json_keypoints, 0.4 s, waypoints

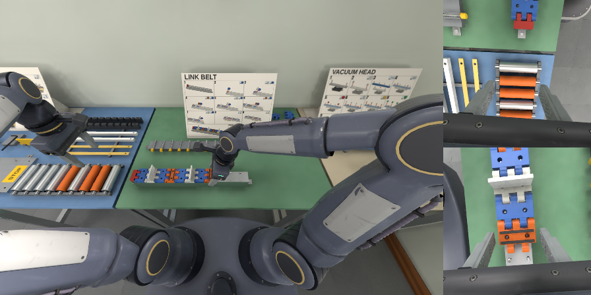R 309 37 70, 0 33 -94, 100 0 0, 67. L 320 439 191, 0 0 -100, -100 4 0, 67. Base. Head 0 53. Camera 46 1 591, 60 0 -80, 0 -100 0
{"right": {"points": [308.7, -2.3, 183.7, 265.2, 37.2, 70.4, 351.9, 36.8, 70.2]}, "left": {"points": [320.4, 438.6, 310.6, 276.6, 440.5, 190.8, 363.2, 436.7, 190.4]}, "base": [0.0, 0.0, 0.000], "head": [0.000, 0.925]}

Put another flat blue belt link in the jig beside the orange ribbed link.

{"right": {"points": [308.3, -2.0, 211.5, 265.0, 37.6, 98.2, 351.6, 37.2, 98.1]}, "left": {"points": [320.5, 438.5, 310.6, 276.7, 440.5, 190.8, 363.2, 436.8, 190.4]}, "base": [0.1, 0.0, 0.000], "head": [0.003, 0.923]}
